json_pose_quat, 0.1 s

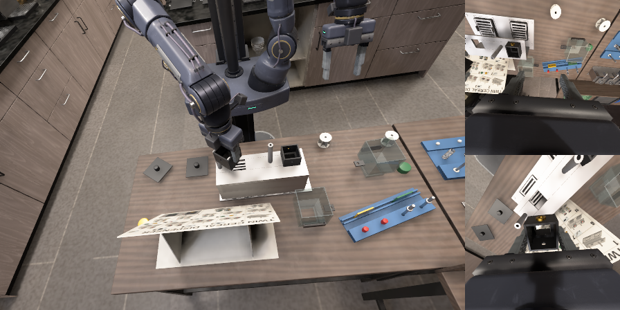R 513 -41 283, -1 2 -100, 65 76 1, 57. L 378 300 403, 35 0 -94, 0 100 0, 72. Base. Camera 896 22 832, -56 -7 -83, 6 99 -13
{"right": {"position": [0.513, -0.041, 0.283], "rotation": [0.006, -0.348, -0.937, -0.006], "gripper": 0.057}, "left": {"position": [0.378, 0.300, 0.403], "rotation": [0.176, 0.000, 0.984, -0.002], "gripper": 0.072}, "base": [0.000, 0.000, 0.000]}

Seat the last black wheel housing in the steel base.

{"right": {"position": [0.493, -0.020, 0.253], "rotation": [0.002, -0.178, -0.984, -0.004], "gripper": 0.048}}
